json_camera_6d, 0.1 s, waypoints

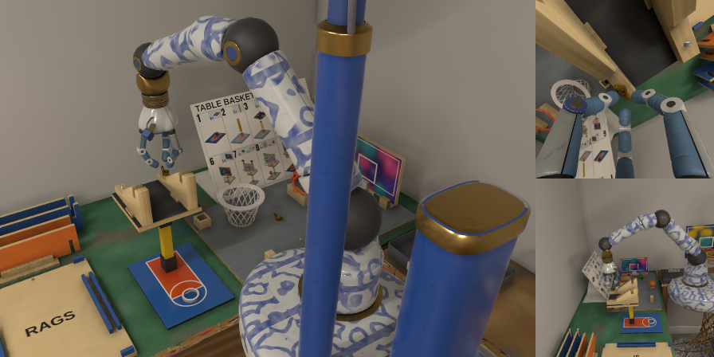R -254 -45 1226, 0 85 53, -84 -29 47, 22, tips 0 -19 146, 17 10 147, -16 9 146. Base. Camera 1657, 1 -85 -53
{"arm": {"position": [-0.254, -0.045, 1.226], "rotation": [-0.549, 0.442, -0.709, -0.836, -0.289, 0.467], "gripper": 0.022, "thumb": [0.000, -0.019, 0.146], "index": [0.017, 0.010, 0.147], "middle": [-0.016, 0.009, 0.146]}, "base": [0.000, 0.000, 0.000]}

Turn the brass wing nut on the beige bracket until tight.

{"arm": {"position": [-0.255, -0.045, 1.227], "rotation": [-0.289, 0.503, -0.814, -0.957, -0.158, 0.242], "gripper": 0.022, "thumb": [0.000, -0.019, 0.146], "index": [0.017, 0.010, 0.147], "middle": [-0.016, 0.010, 0.147]}, "base": [0.000, 0.000, 0.000]}
